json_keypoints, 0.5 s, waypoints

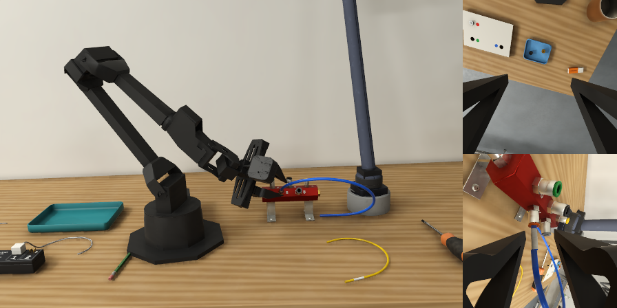R 42 -225 92, -26 80 -53, -38 42 82, 30. L 300 467 321, 2 -5 -100, -2 100 -5, 66. Camera 981 -438 437, -96 11 -26, 13 99 -6
{"right": {"points": [73.9, -321.9, 156.3, 52.0, -235.8, 71.9, 32.9, -214.9, 112.9]}, "left": {"points": [297.7, 472.9, 441.1, 299.8, 509.5, 319.0, 301.1, 423.6, 323.6]}}

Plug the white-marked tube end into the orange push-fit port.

{"right": {"points": [84.0, -352.9, 203.9, 63.7, -265.9, 119.0, 42.2, -243.5, 165.4]}, "left": {"points": [297.5, 473.3, 441.2, 299.6, 509.6, 319.0, 301.0, 423.8, 323.8]}}
